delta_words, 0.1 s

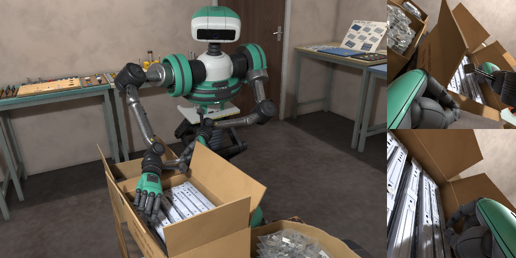R -164 602 739, -25 83 -50, 26 -44 -86, 0, tips 19 56 117, 21 77 127, 6 44 74, -10 41 66, -22 39 60. L -71 560 1016, -80 21 -56, -59 -11 80, 0, tips 15 -43 124, 17 -52 126, 7 -45 63, -10 -43 56, -22 -42 51. Base. Camera 1483, -2 40 92, 100 5 0

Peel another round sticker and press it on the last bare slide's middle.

R up 3 away 2 tipaway 4 tipleft 1t500500500i500500500m500500500l500500499 L right 0 tipaway 0t503476489i505527486r500501501l501500501 B500500500
